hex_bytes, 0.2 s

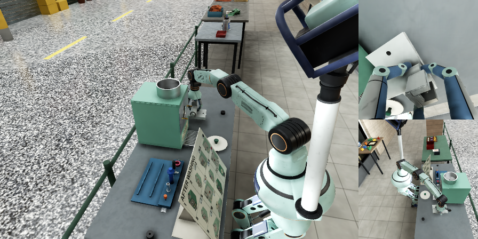R 70 894 1334, -1 100 0, 94 1 34, 27, tips 0 -25 145, 13 7 142, -22 14 146. Base. Camera 1714, -2 59 80, 100 4 0

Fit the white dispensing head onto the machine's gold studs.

7F98C46D793383D6AAE9980082E7D37DC7E77C68297EF7AD800800800
